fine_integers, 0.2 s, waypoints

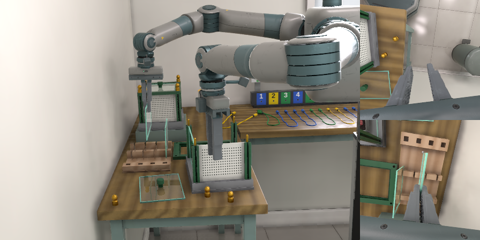R 719 -102 207, 3 1 -100, 99 14 3, 3. L 422 388 194, 0 -1 -100, -38 93 -1, 33. Base. Camera 334 1522 586, 15 -96 -25, -99 -14 -5
71949,-10249,20696,20518,23535,389,325,42194,38800,19410,6072,-30793,96,3282,0,0,0

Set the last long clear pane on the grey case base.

67513,-7851,25757,20415,23731,268,0,42217,38811,19399,6072,-30795,100,3282,-3,6,-1
